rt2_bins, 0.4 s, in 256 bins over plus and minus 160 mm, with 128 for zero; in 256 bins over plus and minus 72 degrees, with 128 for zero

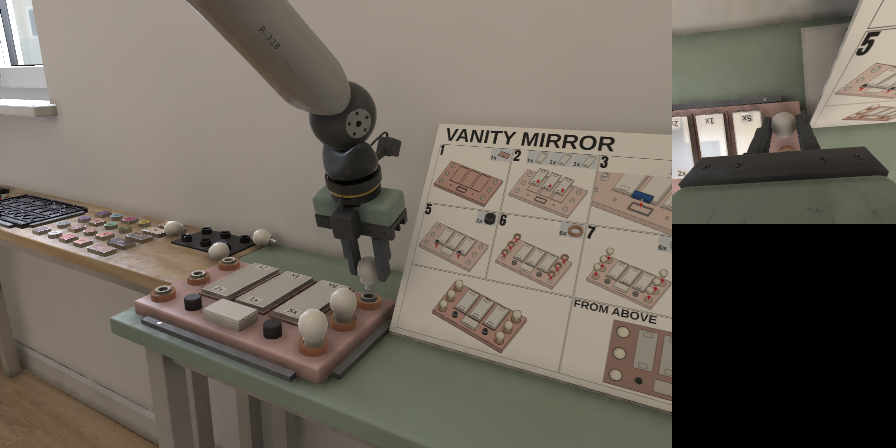R 616 233 799, 20 24 -95, 77 -64 -1, 33. Base. Camera 489 -390 1061, 12 95 -30, 99 -13 -1

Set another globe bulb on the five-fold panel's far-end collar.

0 128 128 125 128 128 128 190 128 128 128
